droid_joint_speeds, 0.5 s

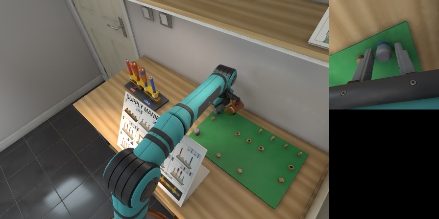R joints -13 16 87 0 76 110, 797 176 34, 0 0 -100, 99 -12 0, 38. Base. Camera 269 -177 833, 32 54 -78, 76 -64 -13

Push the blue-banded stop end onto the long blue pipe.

[0.00, -0.01, 0.01, -0.01, -0.02, 0.00, 0.72, 0.000, 0.000, 0.000]
